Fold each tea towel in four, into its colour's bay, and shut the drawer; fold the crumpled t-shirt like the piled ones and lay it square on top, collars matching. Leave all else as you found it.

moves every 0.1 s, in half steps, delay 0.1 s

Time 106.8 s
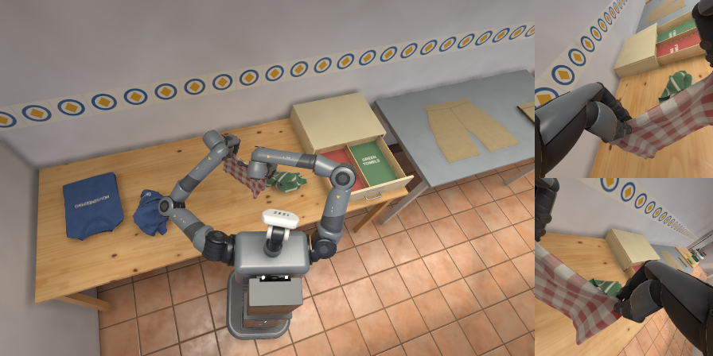C560 R524805433498600502561500579000t519533624i524550625m506548625r487548621e593735391 L486806462502600498440500420000t515464624i524450625m506447625r487451622e421809389

B495500418
B495500416
L501498498 B495500414
B495500414
Li498522489 B495500414
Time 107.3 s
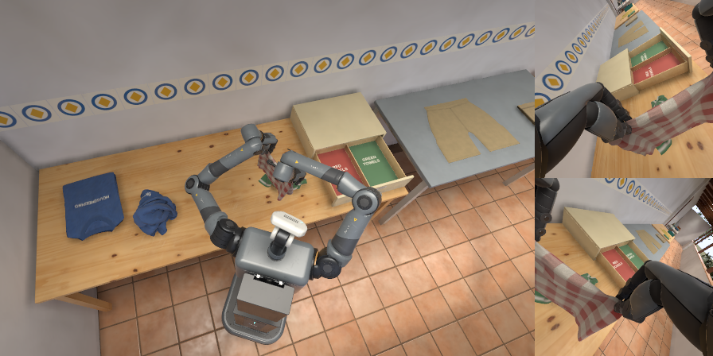C560 R558805427498600503582500558000t518533624i524550625m506548625r487548621e611735366 L530806465502600497419500442000t515464624i524450625m506447625r487451622e446809416

B494500414
B494500416
B495500418
B496500421
B496500425
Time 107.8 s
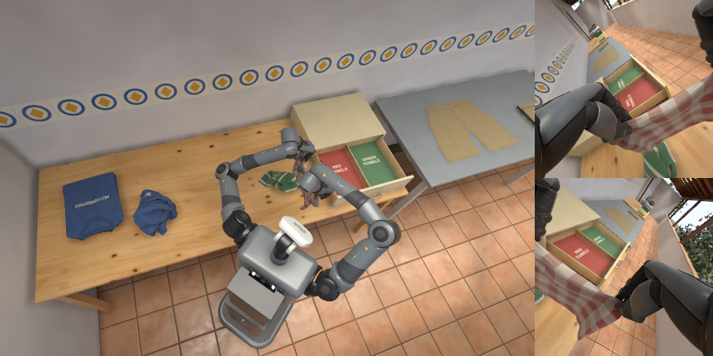C560 R589805409499600503596500530000t518533624i524550625m506549625r487548621e620735335 L575806454501600497405500470000t515464624i524450625m506447625r487451622e479809434

B495500429
B496500434
B496500439
B496500445
L498500501 B497500451
